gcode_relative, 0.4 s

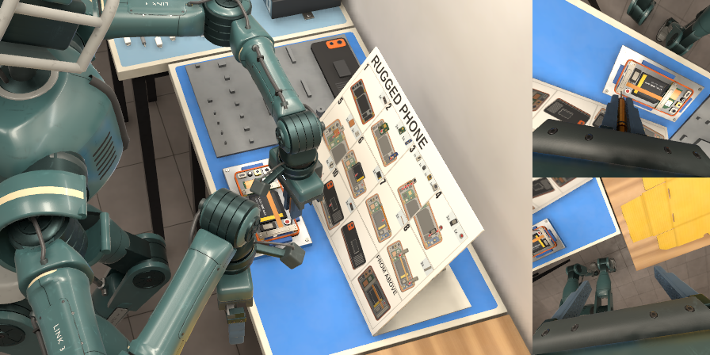R 300 -328 254, 0 0 -100, 0 -100 0, 110. L 444 -61 86, 0 0 -100, -35 93 0, 12. Base. Camera 233 -949 1360, 11 60 -79, 99 -14 2

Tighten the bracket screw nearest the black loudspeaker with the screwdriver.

T2 G91 G1 X-11.3 Y-2.2 Z0.2 A0.0 B0.2 C47.1 S0.0
